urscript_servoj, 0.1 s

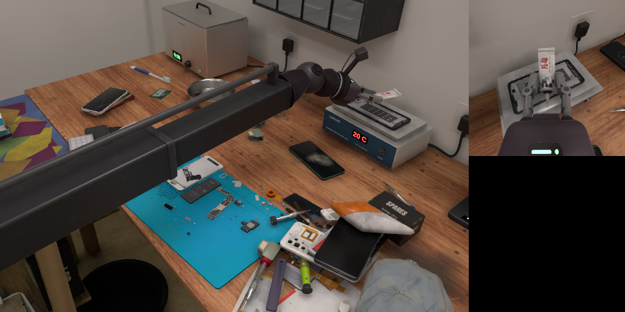R joints -6 304 299 -53 -36 -121, 1292 37 143, 85 -39 -36, -42 -91 0, 26. Torso joints 473. Camera 420 -499 661, 50 63 -59, 79 -62 1
servoj([-0.1043, 0.304, 0.299, -0.9268, -0.6361, -2.1108])
rq_move(162)
set_torso([0.473])

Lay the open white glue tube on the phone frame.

servoj([-0.0986, 0.310, 0.305, -0.7817, -0.6783, -2.2259])
rq_move(182)
